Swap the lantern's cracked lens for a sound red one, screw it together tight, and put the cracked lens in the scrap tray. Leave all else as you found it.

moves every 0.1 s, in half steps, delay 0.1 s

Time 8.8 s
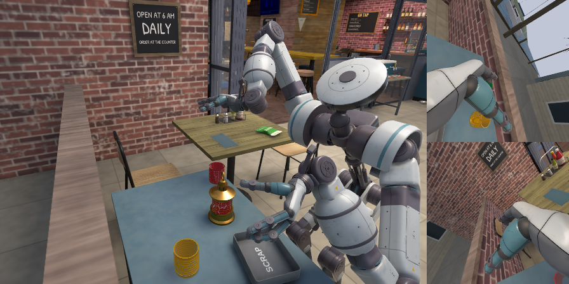C524 R492582533404526488491511599119t521486652i530630654m506630655e576507598 L528607383400509498495465594119t521513652i530370654m506370654e642680373

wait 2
R500496500 L500502500
R500492500e496498505 Le507498503
R500490500e492496507
R501488502e494492506 Le514492503
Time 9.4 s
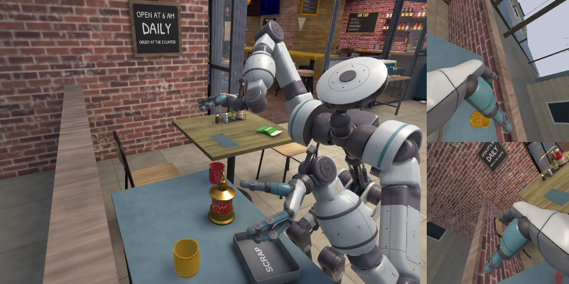C524 R492580533404526488491511599119t521486652i530630654m506630655e576506599 L528607383400509498495465594119t521513652i530370654m506370654e643680373

R501484502e496488505 Le515492505
R500480500e498486504 Le517490506
R500478500e498482504 L500502500e517490506
R500476500e498480504 Le520488506
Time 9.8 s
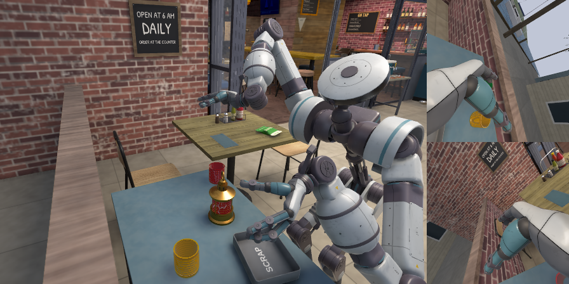C524 R492576533404526488491511599119t521486652i530630654m506630655e575503600 L528607383400509498495465594119t521513652i530370654m506370654e647678375

R500472500e498476504 Le523486507
R500470500e499474503 Le525484506
R502468499e499472503 Le526482508
R502466499e499470503 Le527482510
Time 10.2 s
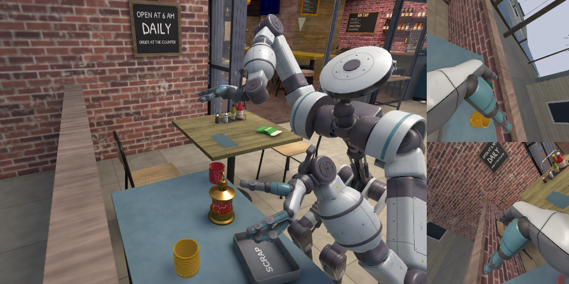C524 R492569533404526488491511599119t521486652i530630654m506630655e575497601 L528607383400509498495465594119t521513652i530370654m506370654e652674376

R500464500e501466502 Le527480510
R498462501e501466502 Le530478510
R500458500e501464502 Le530476510
R500458500e501462502 Le530476510
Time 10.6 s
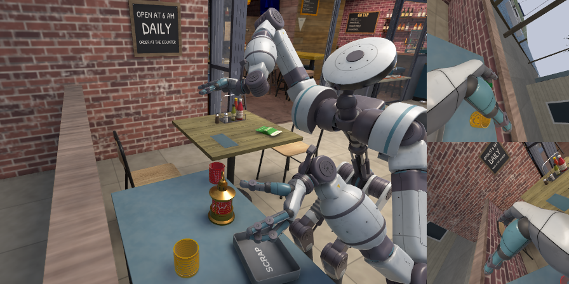C524 R492560533404526488491511599119t521486652i530630654m506630655e575490602 L528607383400509498495465594119t521513652i530370654m506370654e658669378

R500458500e501462502 L500502500e528476511
R500456500e504462502 Le528474511
R500454500e504460502 Le528474511
R500454500e504460502 L500502500e528472511
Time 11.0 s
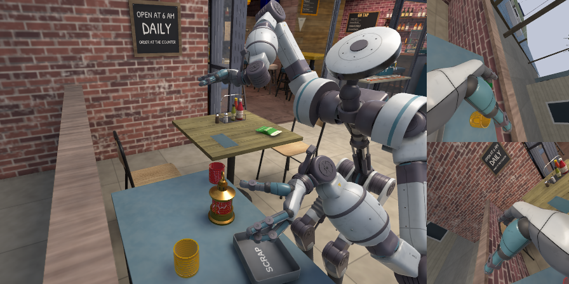C524 R492552533404526488491511599119t521486652i530630654m506630655e576484602 L528607383400509498495465594119t521513652i530370654m506370654e663665380

R500452500498500501500e505460501 Le528472511
R500452500e505458501 L500502500e526472512
R500458500e502458499 Le526470512
R500460500e501458497 Le526468512
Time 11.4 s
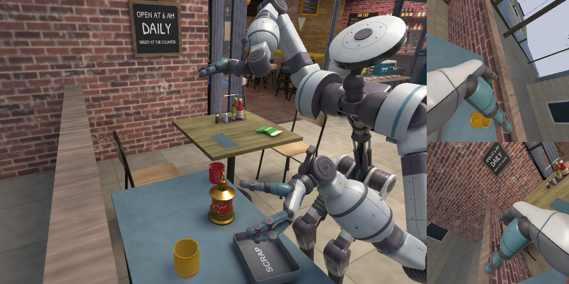C524 R492540533404525488491512599119t521486652i530630654m506630655e577472603 L528608383400509498495465594119t521513652i530370654m506370654e670657384

R500460500e502458499 Le526466512
R503458501e503456498 Le526464512
R503456501e503454498 Le526462512
R500456500e502454496 Le525462515
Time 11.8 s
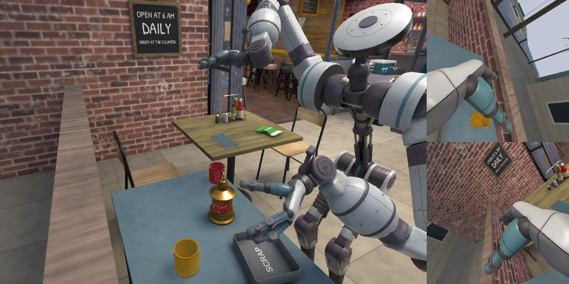C524 R493531534404525488491512599119t521486652i530630654m506630655e578463603 L528607383400509498495465594119t521513652i530370654m506370654e676649386

R500458500e501454495 L500502500502500499500e525462515
R500460500e503452493 Le524458513
R500462500e503452493 Le524456513
R501464502500500500500e502452492 L502500499e523456512
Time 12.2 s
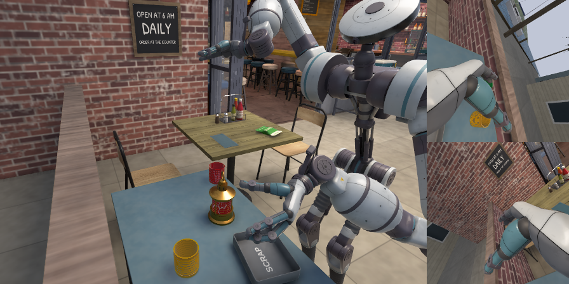C524 R492523534404525488491512599119t521486652i530630654m506630655e578455602 L528608383400509499495465593119t521513652i530370654m506370654e680643389

R501466502e502454492 Le522454513
R500468500e502458492 Le519458512
R500472500e505464492 L500500500e513464511
R500478500e506472494 Le511472510
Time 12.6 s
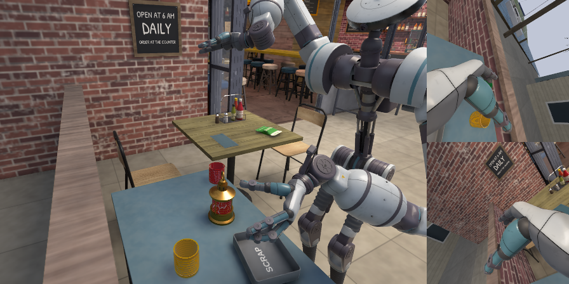C524 R493515534404525488491512599119t521486652i530630654m506630655e579443600 L528608383400509499495465594119t521513652i530370654m506370654e686631392

R499478498e507476496 L500496500e507476508
R499480498e506480499 Le507478508
R500482500e506482499 Le506480506
R500486500e506486499 L500496500
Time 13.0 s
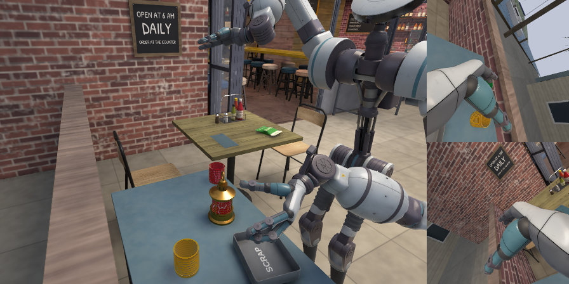C524 R492511533404525488491512599119t521486652i530630654m506630655e580438599 L528608383400509499495465593119t521513652i530370654m506370654e687627394

R500490500e503490498
R500494500502500499500 L500496500
R500494500
R499502498 L500500500
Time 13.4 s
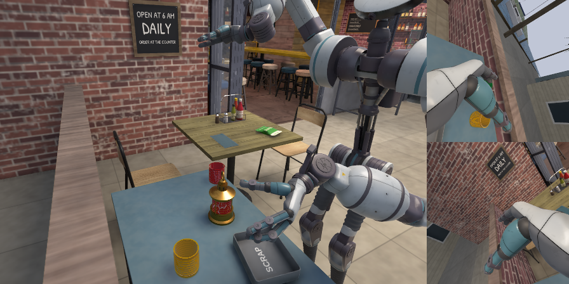C524 R492510533404526488491511599119t521486652i530630654m506630655e580437598 L528608384400510499495465593119t521513652i530370654m506370654e688625395

hold
hold
hold
hold
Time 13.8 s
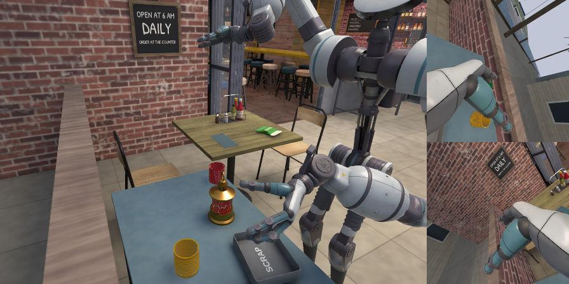C524 R492510533404526488491511599119t521486652i530630654m506630655e580437598 L528607383400510499495465593119t521513652i530370654m506370654e688625395

R501498502
Li501500500
Li502500500m501500500
Li503500500m502500500
Lm503500500
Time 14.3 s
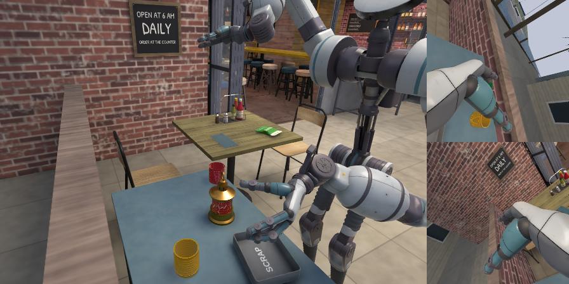C524 R492510533404526488491511599119t521486652i530630654m506630655e580437598 L528607383400510499495465593119t521514652i532371654m507370654e688625395

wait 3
Li501500500
hold
Ri501500500
Ri502500500m501500500
Ri503500500m502500500
Rm503500500
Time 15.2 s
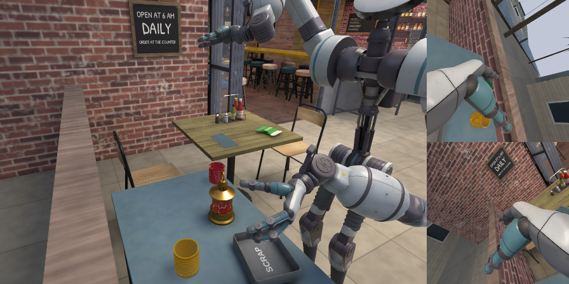C524 R492510533404525488491511599119t521486652i531629654m506630655e580437598 L528607383400510499495465593119t521514652i534371654m509370654e688625395

hold
hold
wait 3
R500502500499500498500
R499506503496500498500
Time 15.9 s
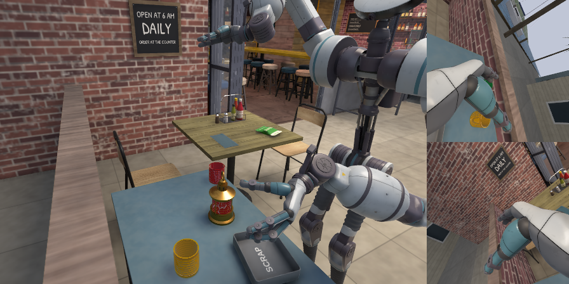C524 R492510533404526488491511599119t521486652i533629654m509630655e580437598 L528607383400510499495465593119t521514652i534371654m509370654e688625395

R500514507494500494500e501502509
R499522510490500492500e501504513
R500526512487502489500e500508519
R501536513485502486500e497512525 L501504502500500500500
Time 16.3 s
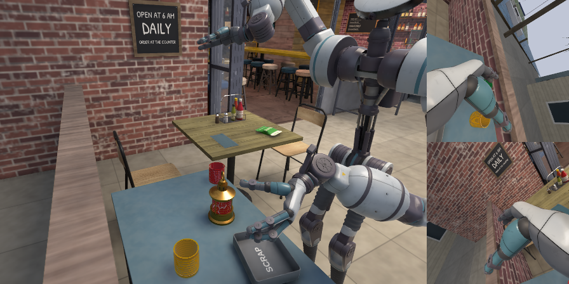C524 R492514535405529487492517598119t521486652i533629654m509630655e580438601 L528607383400509499495465593119t521514652i534371654m509370654e688625395

R501538513482502485500e500514531
R504546514478502483500e502514534
R508556514473502479500e499520538
R511552510470502478500e503522545
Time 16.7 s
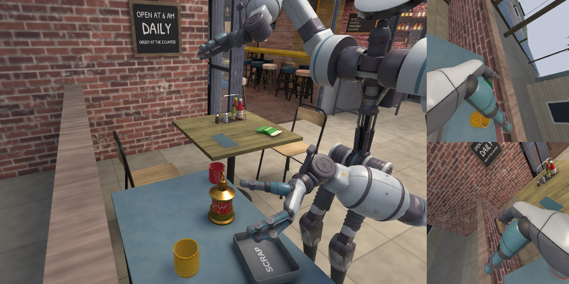C524 R492523537408537484496530595119t521486652i533629654m509630655e580441606 L529608384400510499495465593119t521514652i534371654m509370654e688625395

R514558508467504476500e500526547
R518566503463504473500e498532548
R520560495458504474500e504532554 L497494499
R526564489455506471500e500538554
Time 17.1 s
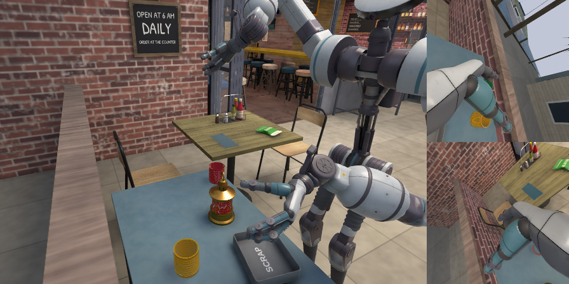C524 R496538538416548474507557582119t521486652i533629654m509630655e580448619 L528607383400509499495465594119t521514652i534371654m509370654e688625395

R531562481452508471500e497544558
R533556473447508471500e500548558
R535552465444510469500e498554559
R537542457441512468500e498558559
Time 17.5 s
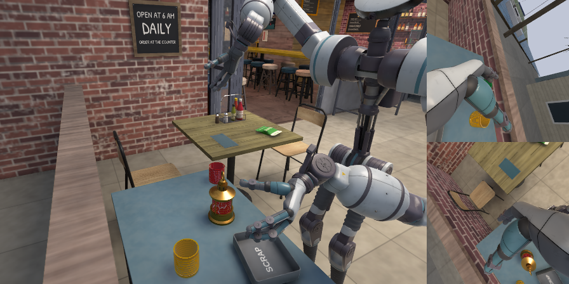C524 R502550534424553462524577559119t521486652i533629654m509630655e579455627 L528607384400509499495465594119t521514652i534371654m509370654e688625395

R535530449438512470500e499562561
R534520444435514469500e498570559
R532508441431518467500e498576559
R527496440428520466500e497582558
